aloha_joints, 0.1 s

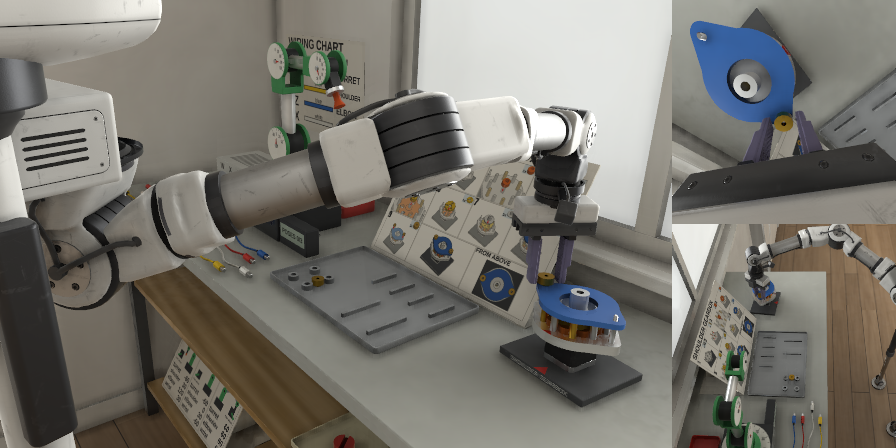R joints 54 111 -111 67 -62 80 141, 828 -248 130, 1 1 -100, -71 70 0, 33. Torso joints 581. Base. Camera -10 -605 538, 67 65 -36, 69 -72 0
[0.946, 1.931, -1.932, 1.161, -1.085, 1.396, 2.455, 0.30, 0.581, 0.000, 0.000, 0.000]

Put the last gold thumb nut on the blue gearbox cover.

[0.949, 1.943, -1.924, 1.161, -1.079, 1.408, 2.446, 0.30, 0.581, 0.000, 0.000, 0.000]
